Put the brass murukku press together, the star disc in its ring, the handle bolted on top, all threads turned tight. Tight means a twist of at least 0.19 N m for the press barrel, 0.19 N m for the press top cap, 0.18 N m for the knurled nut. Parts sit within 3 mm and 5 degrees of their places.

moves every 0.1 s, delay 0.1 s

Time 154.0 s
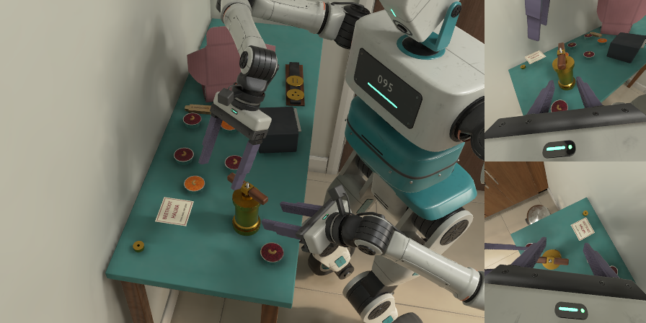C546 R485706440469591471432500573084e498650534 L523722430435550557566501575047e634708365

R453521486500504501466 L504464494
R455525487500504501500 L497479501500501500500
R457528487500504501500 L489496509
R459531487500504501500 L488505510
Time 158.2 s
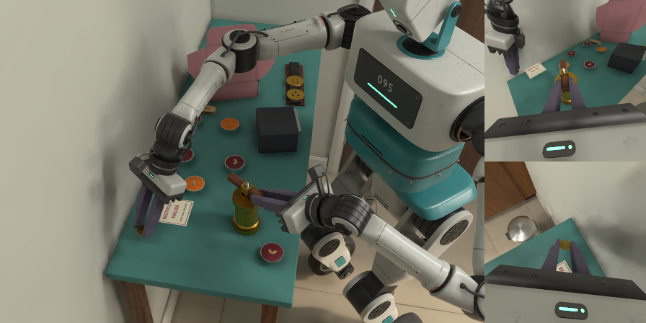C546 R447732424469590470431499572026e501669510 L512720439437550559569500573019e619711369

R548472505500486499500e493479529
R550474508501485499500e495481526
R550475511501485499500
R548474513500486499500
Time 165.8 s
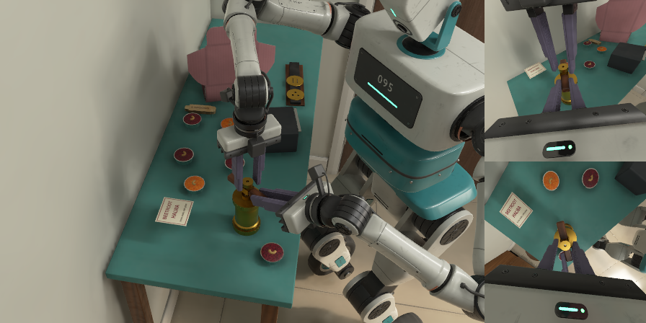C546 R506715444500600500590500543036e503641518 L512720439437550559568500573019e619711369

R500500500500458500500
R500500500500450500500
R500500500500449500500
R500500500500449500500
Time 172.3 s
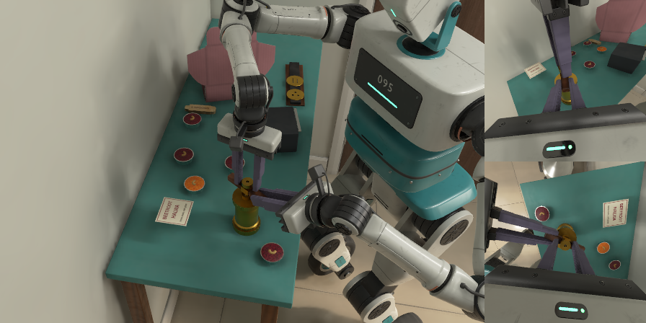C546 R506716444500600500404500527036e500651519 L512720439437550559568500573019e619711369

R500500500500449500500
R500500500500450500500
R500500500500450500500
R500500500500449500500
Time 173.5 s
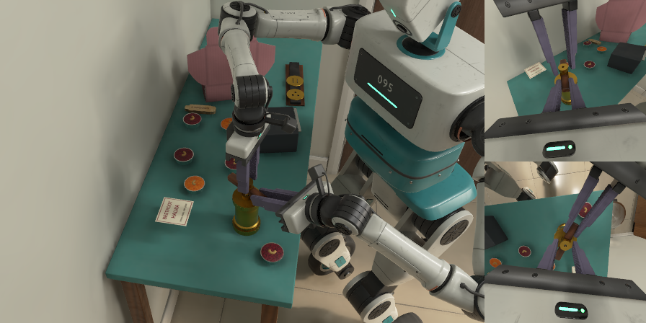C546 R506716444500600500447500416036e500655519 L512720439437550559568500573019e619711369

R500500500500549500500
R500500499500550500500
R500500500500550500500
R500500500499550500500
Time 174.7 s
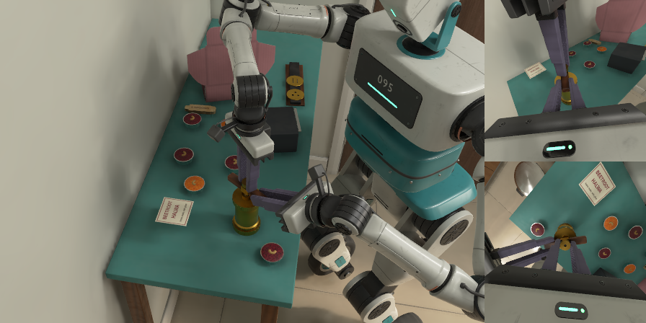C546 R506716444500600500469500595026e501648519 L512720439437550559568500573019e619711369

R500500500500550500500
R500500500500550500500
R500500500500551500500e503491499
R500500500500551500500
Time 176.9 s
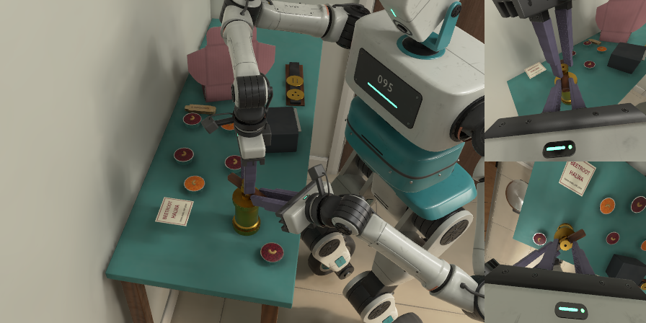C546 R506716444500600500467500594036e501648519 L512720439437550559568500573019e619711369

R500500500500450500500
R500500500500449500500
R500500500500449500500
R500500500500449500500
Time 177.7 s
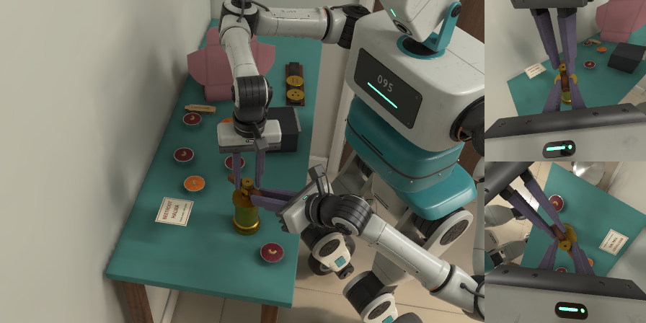C546 R506716444500600500402500480036e500653519 L512720439437550559568500573019e619711369

R500500500500450500500
R500500500500450500500e500500500
R500500500500452500464
R500500500500467500500
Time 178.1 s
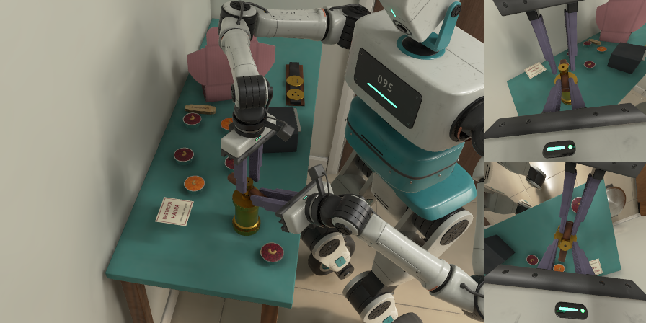C546 R506716444500600500450500413036e500655519 L512720439437550559568500573019e619711369

R500500500500485500500
R500500500500498500500
R500500500500508500500
R500500500500525500500
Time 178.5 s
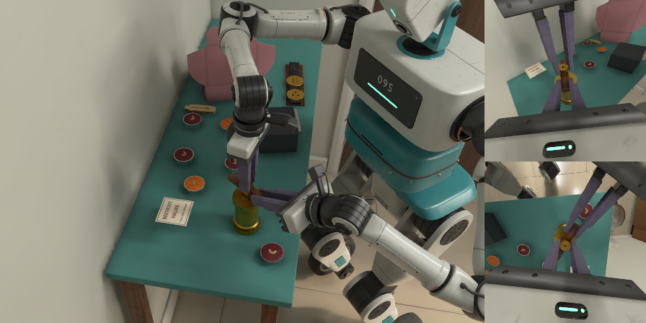C546 R506716444500600500460500409025e500655519 L512720439437550559568500573019e619711369

R500500500500541500500
R500500500500549500500
R500500500500550500500
R500500500500550500500
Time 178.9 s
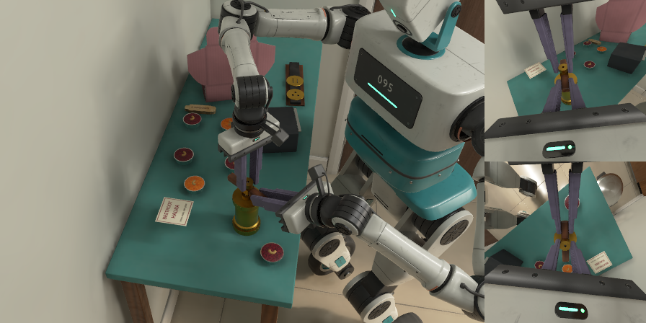C546 R506716444500600500410500457025e500654519 L512720439437550559568500573019e619711369

R500500500500550500500
R500500500500550500500
R500500500500550500500
R500500500500550500500e502491500
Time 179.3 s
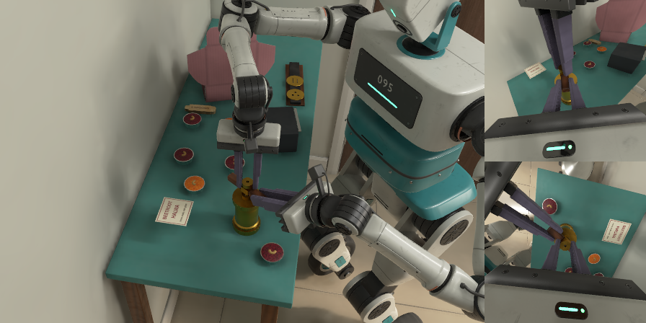C546 R506716444500600500405500530025e500652519 L512720439437550559568500573019e619711369

R500500500500550500500
R500500500500550500500
R500500500500550500500
R500500500500550500500
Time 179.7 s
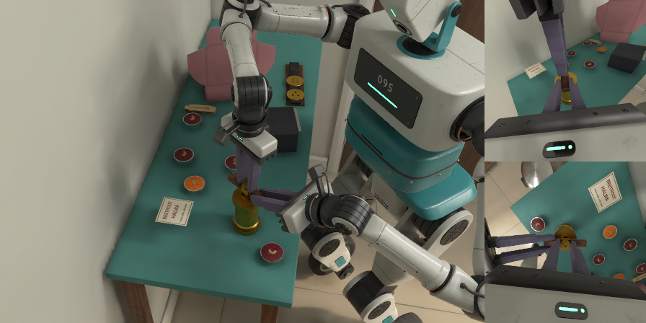C546 R506716444500600500451500587025e501649519 L512720439437550559568500573019e619711369

R501500500500550500500
R501500500500550500500
R500500500500551500500
R500500500500551500500
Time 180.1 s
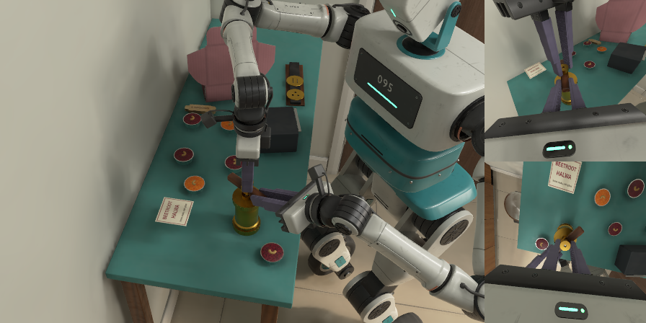C546 R506716444500600500525500597025e502646519 L512720439437550559568500573019e619711369

R500500500500550500500
R500500500500550500500
R500500500500547500510e504490499
R500500500500532500500
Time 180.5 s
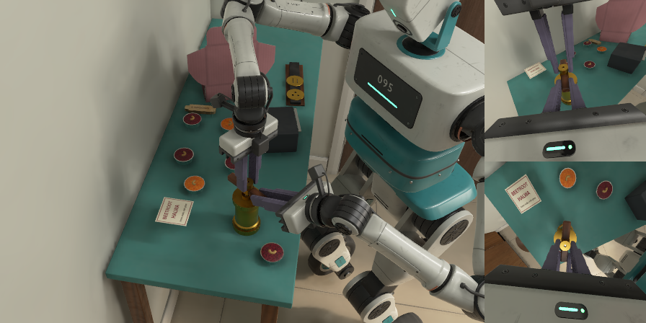C546 R506716444500600500584500555025e503643519 L512720439437550559568500573019e619711369

R500500500500515500500
R500500500500505500500
hold
hold
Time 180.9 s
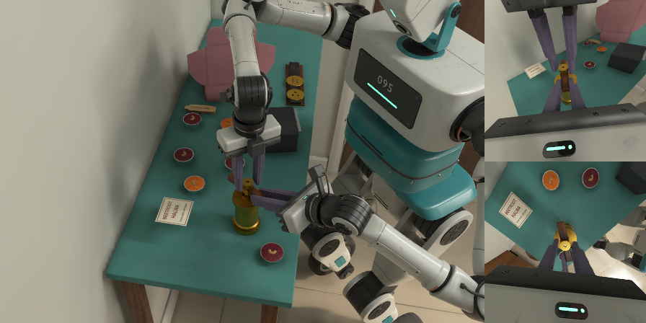C546 R506716444500600500590500543035e503642519 L512720439437550559568500573019e619712369

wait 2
R500500500500478500500
R500500500500455500500
R500500500500447500500
R500500500500447500500
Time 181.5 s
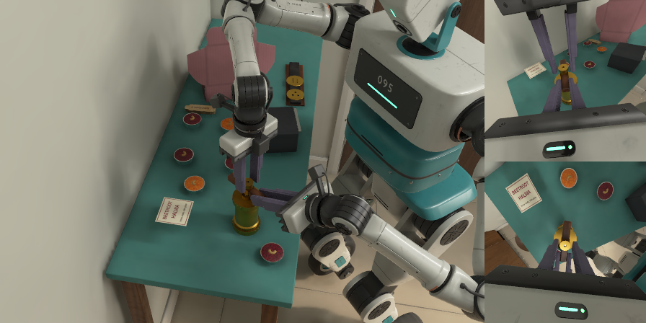C546 R506716444500600500564500576035e503644519 L512720439437550559568500573019e619712369

R500500500500447500500
R500500500500447500500
R499500500500447500500
R500500500500447500500
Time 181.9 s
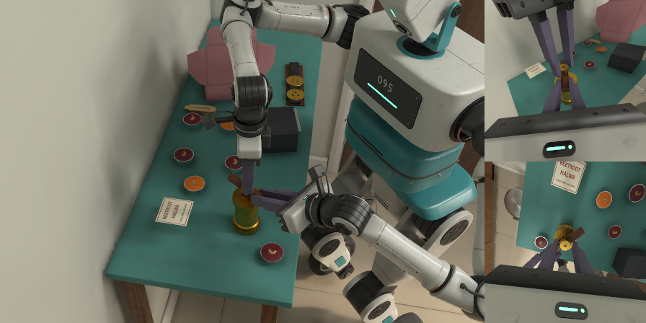C546 R506716444500600500490500599035e501648519 L512720439437550559568500573019e619712369

R500500500500447500500
R500500501500447500500
R500500500499446500500e499502500
R500500500500446500500
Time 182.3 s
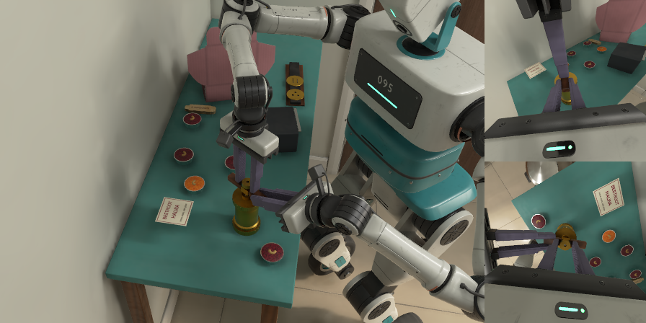C546 R506716444500600500415500553035e500651519 L512720439437550559568500573019e619711369

R500500500500447500500
R500501500500447500500
R500500500500447500500
R500500500500447500500
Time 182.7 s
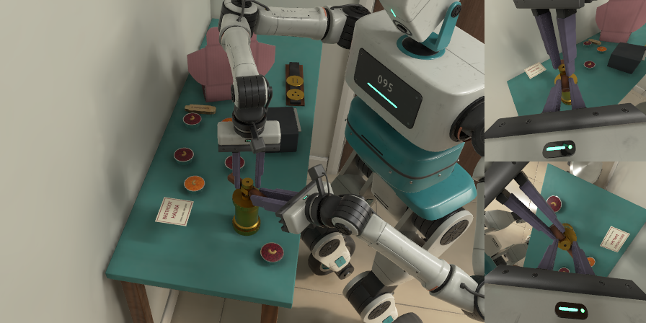C546 R506716444500600500403500476035e500653519 L512720439437550559568500573019e619711369

R501500500500447500500
R500500500500446500500
R500500500500446500500
R500500500500447500500
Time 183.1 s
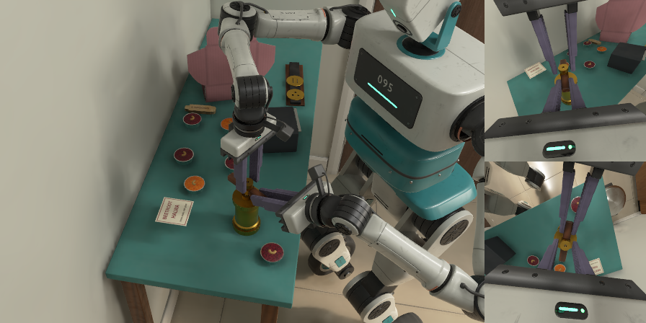C546 R506716444500600500442500419035e500655519 L512720439437550559568500573019e619711369

R500500500500447500500
R500500500500447500500
R500500500500447500500
R500500500500447500500e500500500
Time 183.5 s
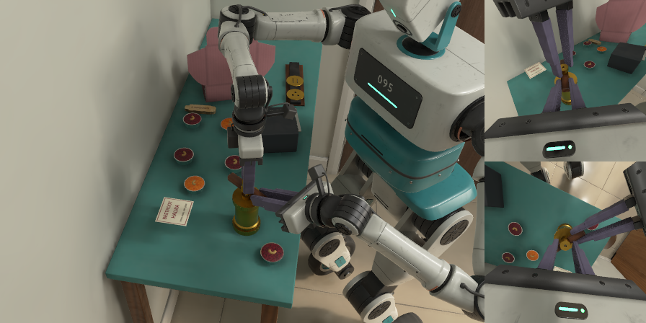C546 R506716444500600500518500402035e499657519 L512720439437550559568500573019e619711369

R500500500500447500500
R500500500500446500500
R500500500500446500500
R500500500500450501465
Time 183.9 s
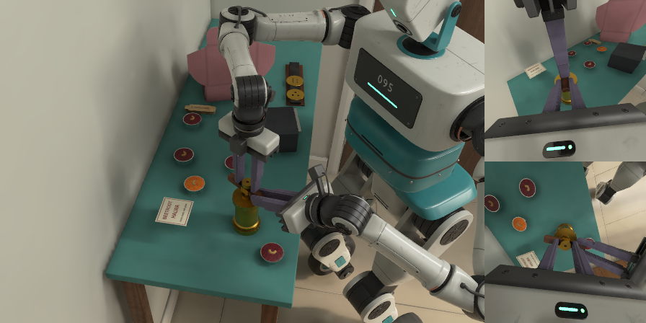C546 R506716444501600500589499454035e499659518 L512720439437550559568500573019e619711369

R500500500500466501500
R500500500500485500500
R500500500500498500500
R500500500500508500500
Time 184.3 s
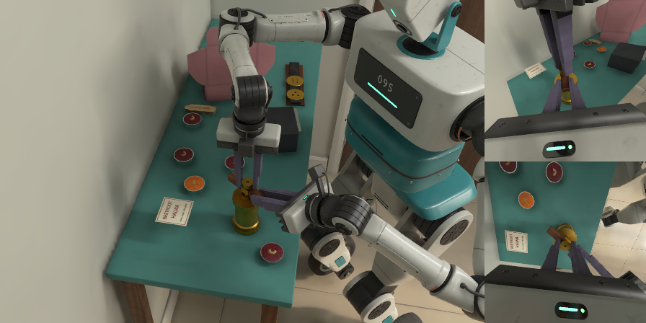C546 R506716444500600500599500483026e499659518 L512720439437550559568500573019e619711369

R500500500500527500500
R500500500500545500500
R500500500500553500500
R500500500500555500500
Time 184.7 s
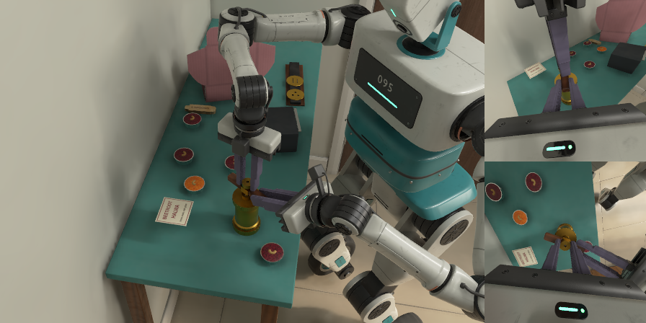C546 R506716444500600500573500432026e499658518 L512720439437550559568500573019e619711369

R500500500500555500500e501494499
R500500500500555500500
R500500500500555500500
R500500500500555500500
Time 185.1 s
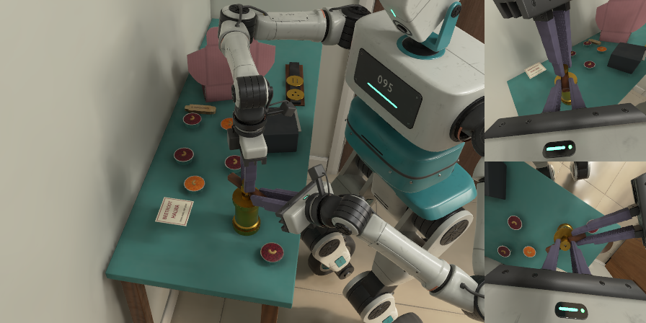C546 R506716444500600500509500400026e499657518 L512720439437550559568500573019e619711369

R500500500500555500500
R500500500500555500500
R500500500500555500500e501493502
R500500500500555500500
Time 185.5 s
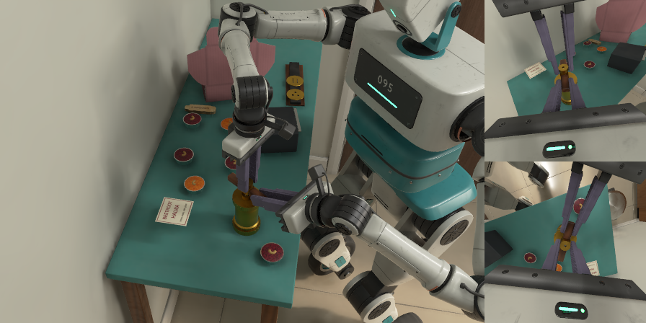C546 R506716444500600500426500433026e500655518 L512720439437550559568500573019e619711369

R500500500500555500500
R500500500500555500500
R500500500500555500500
R500500500500555500500
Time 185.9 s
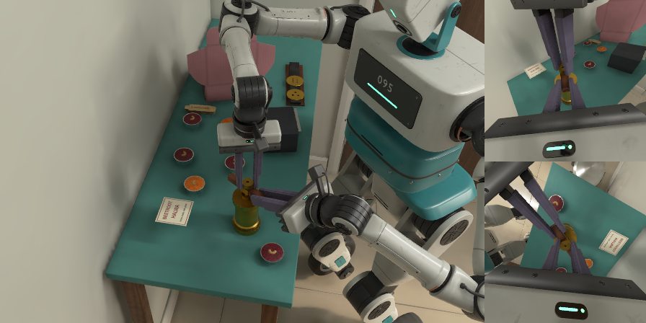C546 R506716444500600500400500499026e500653519 L512720439437550559568500573019e619711369

R500500500500555500500
R500500500500555500500
R500500500500555500500e502491501
R500500500500555500500
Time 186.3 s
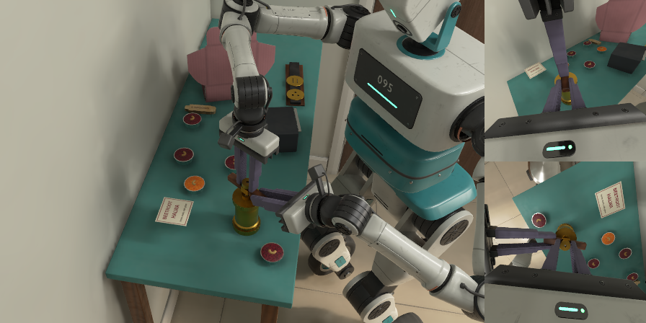C546 R506716444500600500440500580026e501650519 L512720439437550559568500573019e619711369

R501500500500554500500
R501500500500554500500
R500500500500555500500
R500500500500553500500
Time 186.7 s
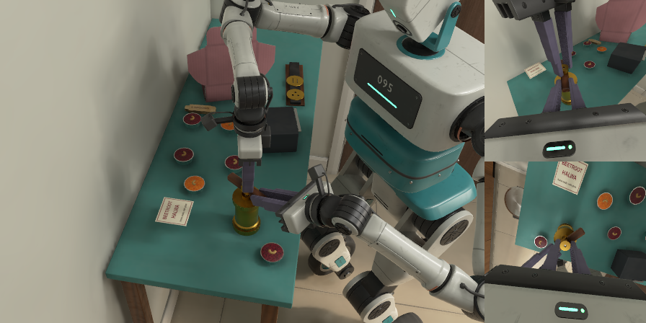C546 R506716444500600500508500600026e501648519 L512720439437550559568500573019e619711369

R500500500500542500500
R500500500500528500500
R500500500500515500500
hold
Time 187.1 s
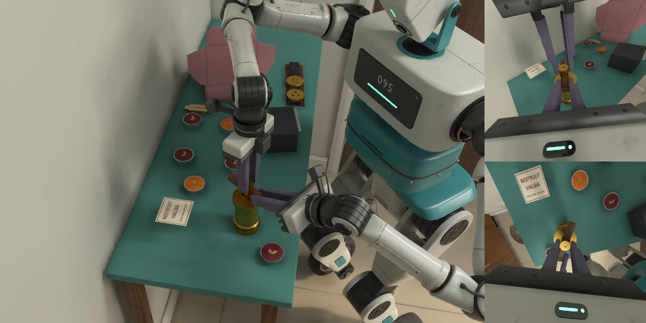C546 R506716444500600500558500581026e502645519 L512720439437550559569500573019e619712369

hold
R500500500500501500510 L500500500500499500521
hold
hold
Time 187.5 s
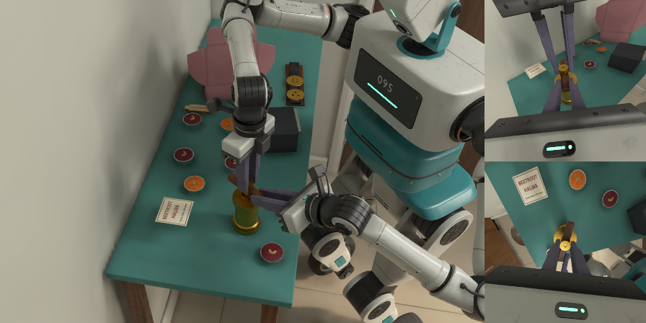C546 R506716444500600500560500580026e502645519 L512720439437550559568500573027e619712369

hold
R500498500 L502499498
R500485500499500501500 L511492490
R499471501498500502500 L520485482
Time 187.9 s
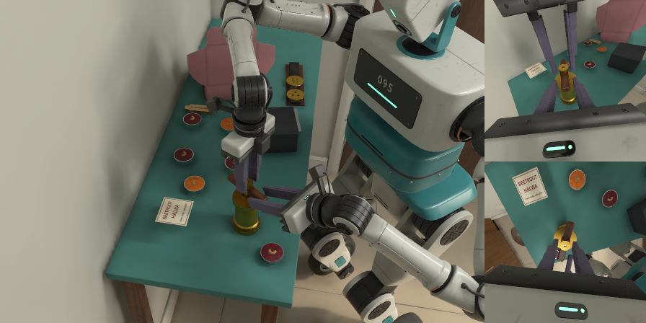C546 R506714444500600500560501580036e502644519 L514718437436550559568500573040e621710368

R496465508494500505500 L525483478497500497500
R491467517491500508500 L525485478494501493500
R489476531492500508500 L523488481491501490500
R490486543495500505500 L521493482490500488500
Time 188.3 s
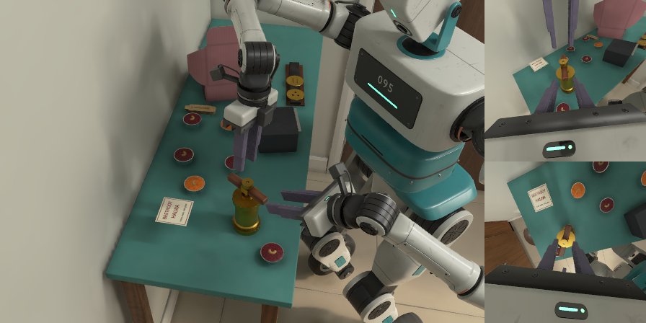C546 R503700452489599489559515579036e502638534 L524712427442560555568500573040e627701362

R492492549499500501500e501499551 L518495484491500490500
R495493551504500497500 L514496489494500493500
R500492551509500492500 L508498494
R503490550511500490500
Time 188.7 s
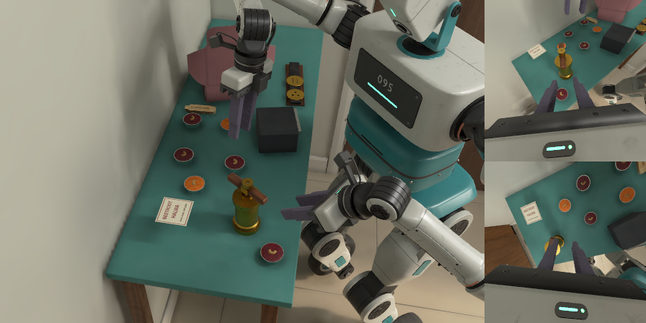C546 R501697471491599490560513579036e503638550 L530710422448570548568500573040e626696360

R504489540508500493500
R504490528505500496500
R502494514
R501498504
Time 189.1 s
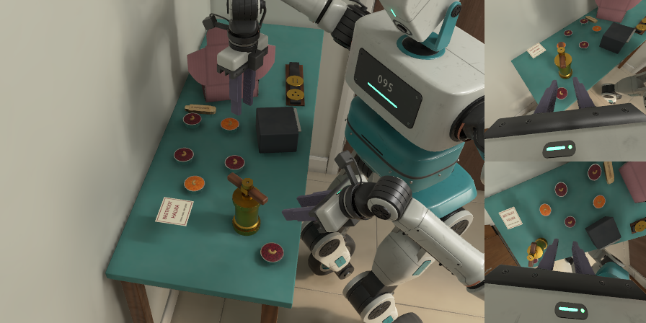C546 R503692486500600500560500580036e505639560 L531710422448571548568500573040e626695360

hold
hold
L500500500
hold
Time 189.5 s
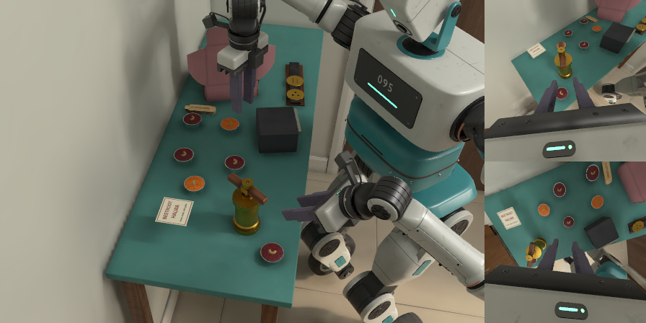C546 R503692486500600500560500580036e505639560 L531710422448571548568500573040e626695360

hold
hold
hold
hold
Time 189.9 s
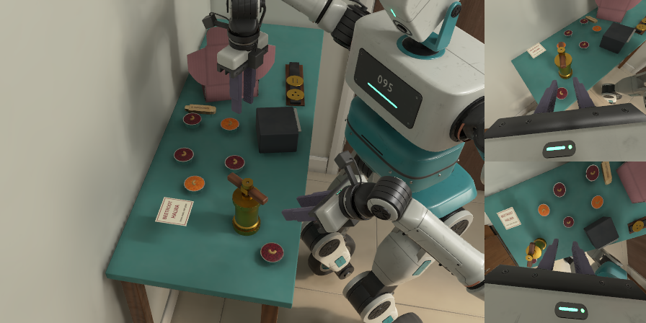C546 R503692486500600500560500580036e505639560 L530710422448571548568500573040e626695360

done
